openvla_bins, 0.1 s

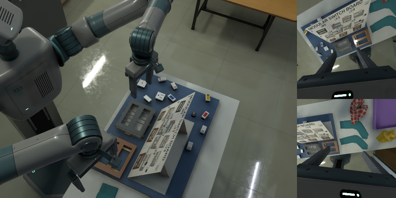R -159 224 873, -3 56 83, -65 62 -44, 128. L -28 -44 1108, -3 56 83, -64 62 -45, 79. Base. Camera 2133, 3 -56 -83

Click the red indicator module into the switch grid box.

128 128 128 128 128 128 255 142 127 138 128 118 113 120 128 128 128
